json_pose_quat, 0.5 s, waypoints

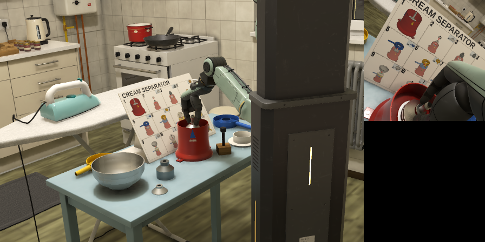R 484 161 147, 0 0 -100, 90 43 0, 12, tips 20 33 149, 21 76 150, 8 54 76, -13 52 67. Base. Camera -1189 544 723, 93 -19 -32, -22 -98 -5
{"arm": {"position": [0.484, 0.161, 0.147], "rotation": [0.001, -0.535, -0.845, 0.001], "gripper": 0.012, "thumb": [0.020, 0.033, 0.149], "index": [0.021, 0.076, 0.150], "middle": [0.008, 0.054, 0.076], "ring": [-0.013, 0.052, 0.067]}, "base": [0.000, 0.000, 0.000]}

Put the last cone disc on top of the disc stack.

{"arm": {"position": [0.475, 0.168, 0.199], "rotation": [0.000, -0.539, -0.843, 0.000], "gripper": 0.022, "thumb": [0.020, 0.027, 0.149], "index": [0.020, 0.084, 0.150], "middle": [0.008, 0.052, 0.086], "ring": [-0.013, 0.048, 0.078]}}
